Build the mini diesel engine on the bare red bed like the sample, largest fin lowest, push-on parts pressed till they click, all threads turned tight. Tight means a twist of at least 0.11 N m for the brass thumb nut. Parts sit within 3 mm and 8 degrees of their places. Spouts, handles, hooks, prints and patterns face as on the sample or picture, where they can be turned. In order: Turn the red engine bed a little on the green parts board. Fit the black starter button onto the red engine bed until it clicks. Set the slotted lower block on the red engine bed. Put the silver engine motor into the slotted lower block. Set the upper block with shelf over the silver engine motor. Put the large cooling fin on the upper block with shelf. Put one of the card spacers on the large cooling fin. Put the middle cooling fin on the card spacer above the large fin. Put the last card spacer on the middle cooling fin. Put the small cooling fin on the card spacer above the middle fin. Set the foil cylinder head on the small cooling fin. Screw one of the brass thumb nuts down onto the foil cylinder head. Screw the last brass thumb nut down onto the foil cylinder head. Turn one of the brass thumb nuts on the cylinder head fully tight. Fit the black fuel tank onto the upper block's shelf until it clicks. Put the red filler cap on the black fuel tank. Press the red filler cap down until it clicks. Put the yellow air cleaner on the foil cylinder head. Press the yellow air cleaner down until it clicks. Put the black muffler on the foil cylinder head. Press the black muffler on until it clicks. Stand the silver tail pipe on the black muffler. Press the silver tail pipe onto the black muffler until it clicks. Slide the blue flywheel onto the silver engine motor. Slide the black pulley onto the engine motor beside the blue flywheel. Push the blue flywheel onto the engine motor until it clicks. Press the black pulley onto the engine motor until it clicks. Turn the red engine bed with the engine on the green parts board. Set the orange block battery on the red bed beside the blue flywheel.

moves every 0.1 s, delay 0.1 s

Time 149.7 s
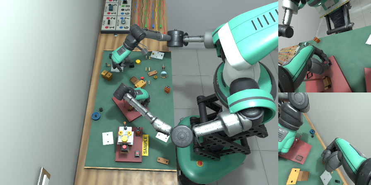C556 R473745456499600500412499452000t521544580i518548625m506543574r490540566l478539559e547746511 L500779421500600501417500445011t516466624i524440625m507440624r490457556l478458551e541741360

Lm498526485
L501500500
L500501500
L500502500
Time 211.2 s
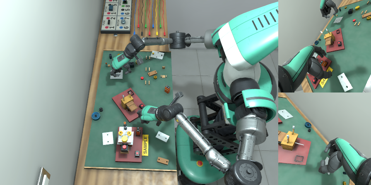C556 R471760458502600498404501472019t516519607i518561608m506543574r490540566l479539559e552752514 L510760389501600499586499448063t515493624i524414625m507415625r490460566l478461560e582711309

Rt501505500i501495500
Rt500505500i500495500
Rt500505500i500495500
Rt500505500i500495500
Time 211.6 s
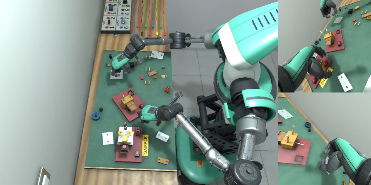C556 R471760458502600498404501472008t517526607i519555608m506543574r490540566l479539560e552752514 L510760389501600499586499448063t515493624i524414625m507415625r490460566l478461560e582711309

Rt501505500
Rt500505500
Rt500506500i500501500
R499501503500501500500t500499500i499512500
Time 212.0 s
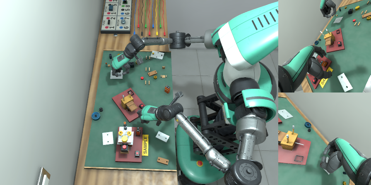C556 R471760458502600498404501472000t517532607i519552608m506543574r490540566l479539560e552752514 L510760389501600499586499448063t515493624i524414625m507415625r490460566l478461560e582711309

R497504509500502500500t500491501i498517500
R493508519500505500500t499485500i497520499
R490512528501509500500t498484503i497518502
R487516535501513501500t497483509i498518510
